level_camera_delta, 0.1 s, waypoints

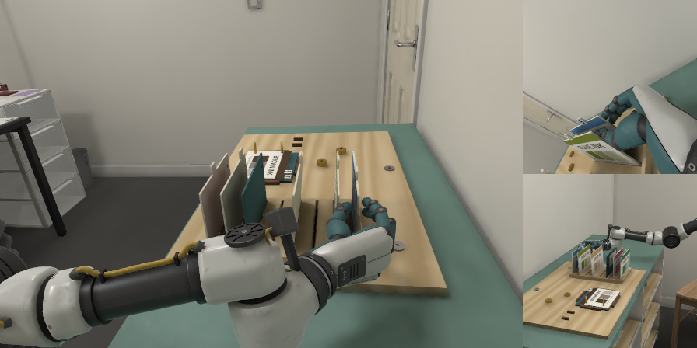R 115 290 468, 17 0 99, 99 0 -17, 13, tips 15 33 125, 24 60 126, 6 61 126, -10 40 66, -21 39 60. Base. Camera 404, -4 43 90, 100 9 0

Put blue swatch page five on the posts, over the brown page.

R500500500500500500497t500503500i500497500m500497500r500500500l499501499 B500500500
